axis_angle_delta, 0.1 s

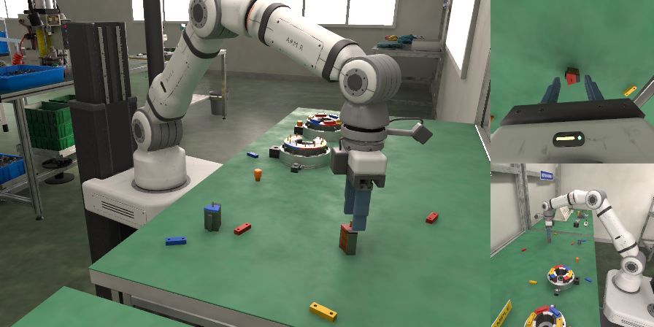R 670 -175 68, 0 -1 -100, 54 -84 0, 47. Base. Camera 848 -796 389, -50 79 -35, 84 54 1

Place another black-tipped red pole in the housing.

position: 0.1 0.1 -1.6
base: 0.0 0.0 0.0
